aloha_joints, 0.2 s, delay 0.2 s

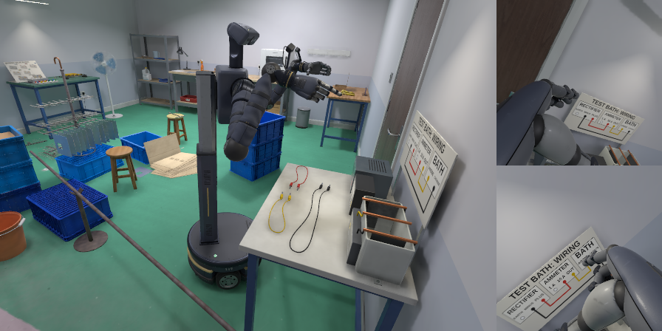R joints -26 56 90 141 62 -90 103, 333 -503 539, 92 18 -36, 20 -98 3, 72, tips 15 -12 123, 15 105 124, 7 44 74, -10 40 67, -21 39 60. L joints 53 24 -14 109 82 -64 54, 524 43 553, -16 -95 -26, -93 24 -27, 96, tips 15 12 123, 21 -106 124, 4 -106 125, -13 -107 122, -28 -104 102. Torso joints 772. Base. Camera -119 -1410 699, 16 88 -44, 99 -16 4
[0.918, 0.420, -0.243, 1.904, 1.437, -1.118, 0.950, 1.00, 0.015, 0.012, 0.123, 0.021, -0.106, 0.124, 0.004, -0.106, 0.125, -0.013, -0.107, 0.122, -0.028, -0.104, 0.102, -0.455, 0.972, 1.569, 2.470, 1.083, -1.573, 1.798, 0.75, 0.015, -0.012, 0.123, 0.015, 0.105, 0.124, 0.007, 0.044, 0.074, -0.010, 0.040, 0.067, -0.021, 0.039, 0.060, 0.772, 0.000, 0.000, 0.000]

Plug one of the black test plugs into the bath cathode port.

[0.918, 0.420, -0.243, 1.903, 1.437, -1.118, 0.949, 1.00, 0.015, 0.012, 0.123, 0.021, -0.106, 0.124, 0.004, -0.106, 0.125, -0.013, -0.107, 0.122, -0.028, -0.104, 0.102, -0.505, 0.926, 1.425, 2.491, 1.007, -1.512, 1.762, 0.49, 0.015, 0.004, 0.123, 0.015, 0.082, 0.114, 0.007, 0.044, 0.074, -0.010, 0.040, 0.066, -0.022, 0.039, 0.060, 0.772, 0.000, 0.000, 0.000]
